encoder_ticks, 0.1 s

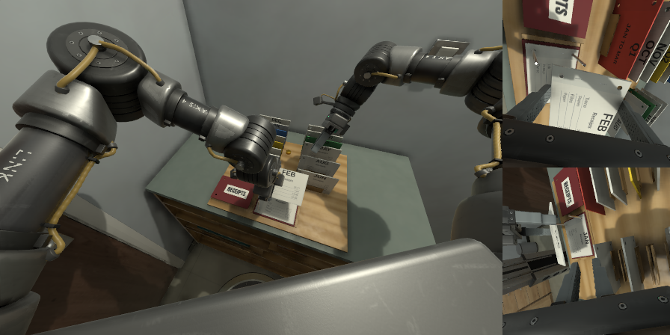R joints 109 49 -115 90 -69 48 80, 494 -307 202, -28 52 -80, 73 -42 -53, 20. L joints 107 -13 -110 110 -55 -22 -91, 424 -144 143, 35 -37 -86, 75 -43 50, 104. Torso joints 801. Base. Camera 125 -14 611, 62 -11 -78, -18 -98 0
3285,2601,734,3067,1261,2595,2955,20,3263,1895,800,3300,1423,1795,1016,104,801,0,0,2048

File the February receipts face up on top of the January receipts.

3320,2603,672,3011,1273,2531,2865,20,3248,1895,807,3229,1418,1938,972,94,801,0,0,2048
